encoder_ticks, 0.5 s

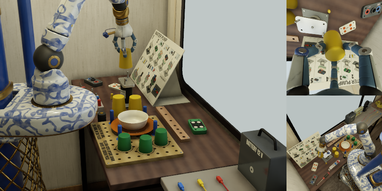R joints -37 27 29 100 -15 45 -18, 312 448 238, 7 21 -98, 0 98 21, 50, tips 0 -33 146, 29 17 146, -28 16 146. Torso joints 539. Base. Camera 470 -1450 799, -3 92 -38, 100 4 0
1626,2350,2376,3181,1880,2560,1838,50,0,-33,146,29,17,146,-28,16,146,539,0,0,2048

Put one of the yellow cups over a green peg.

1833,2224,2400,3344,1988,2518,1639,35,0,-24,144,18,10,143,-17,9,143,539,0,0,2048
